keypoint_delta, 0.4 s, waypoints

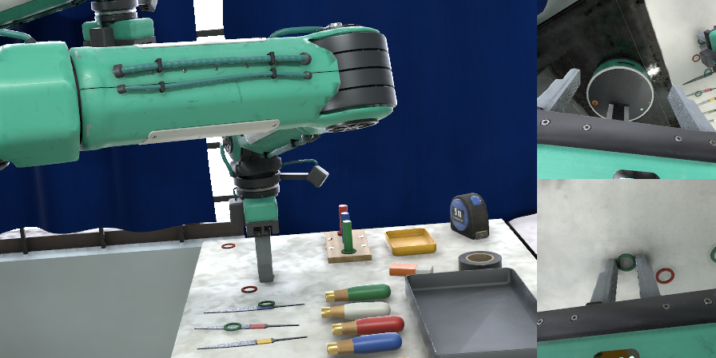R -43 454 1282, 0 100 0, 7 0 -100, 24. L -238 191 1379, 0 100 0, 81 0 -59, 110. Camera 466, -2 24 97, 100 8 0

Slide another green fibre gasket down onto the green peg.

R507468503500500498499501507 L500500501
